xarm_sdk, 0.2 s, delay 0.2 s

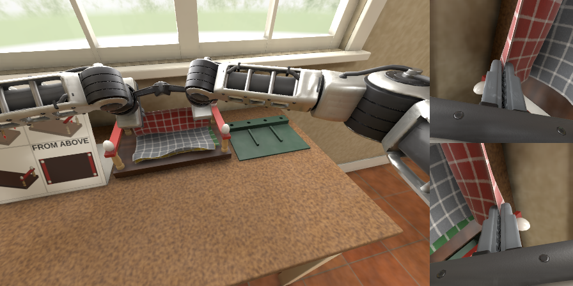R 589 73 140, 71 18 -68, 66 17 74, 2. L 545 239 140, 72 18 -67, -65 -17 -74, 3. Base. Head 2 42. Camera 124 3 407, 74 3 -67, 3 -100 0
right.set_servo_cartesian([588.6, 73.4, 139.7, 132.6, 0.0, 104.3])
right.set_gripper_position(16)
left.set_servo_cartesian([545.5, 239.0, 140.2, -132.4, -0.1, -75.9])
left.set_gripper_position(19)
base.move(0.0, 0.0, 0.0)
head.move(1.9, 42.1)

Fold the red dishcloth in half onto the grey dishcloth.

right.set_servo_cartesian([563.9, 66.5, 113.9, 129.0, 0.2, 104.2])
right.set_gripper_position(0)
left.set_servo_cartesian([520.7, 233.6, 113.9, -129.0, 0.1, -75.9])
left.set_gripper_position(43)
